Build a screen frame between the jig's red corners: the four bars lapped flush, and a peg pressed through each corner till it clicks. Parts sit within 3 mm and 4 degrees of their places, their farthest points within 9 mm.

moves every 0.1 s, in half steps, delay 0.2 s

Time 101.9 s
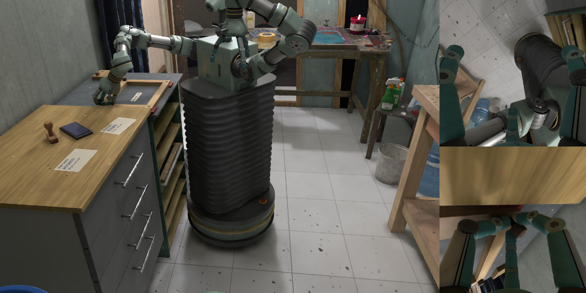C531 R354659623442579518424439523015t500488643i516505645m483506645e383600681 L506597569500600500401500516142t500582647i571459647m429459647e565575566

Rt500489504i504506502m497504501
Rt500488504i503505501m498504501
R502502504t500487504i501502500m499501500
Rt500486505
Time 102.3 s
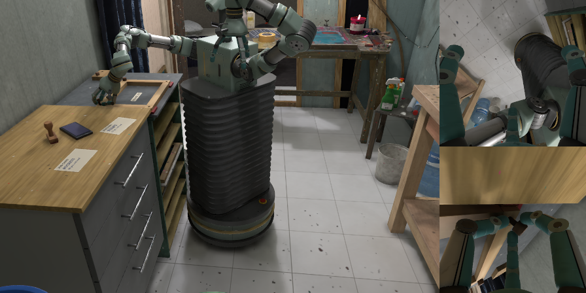C531 R354659623442579518425439523024t500485643i519511647m481511646e383600681 L506597569500600500401500516142t500582647i571459647m429459647e565575566

Rt500486505i500499500
Rt500485505
Rt500484505
Rt500483506
Rt500482506
Rt500482506
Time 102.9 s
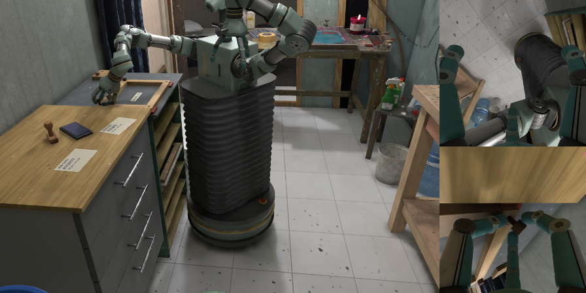C531 R354658622441579518425439524027t500482644i520511646m480512646e383600681 L506597569500600500401500516142t500582647i571459647m429459647e565575566

Rt500481506
Rt500480506
Rt500480506
Rt500479505
Rt500479505
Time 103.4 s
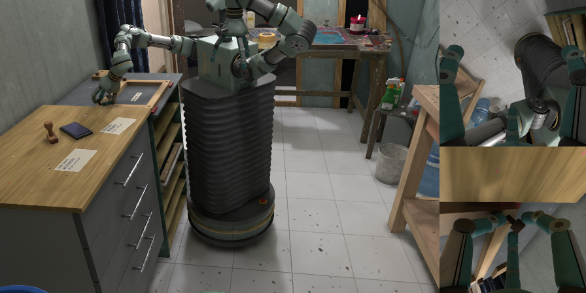C531 R354658622441579518425439524028t500480645i520511646m480512646e383599681 L506597569500600500401500516142t500582647i571459647m429459647e565575566

Rt500478505
hold
hold
Rt500478505
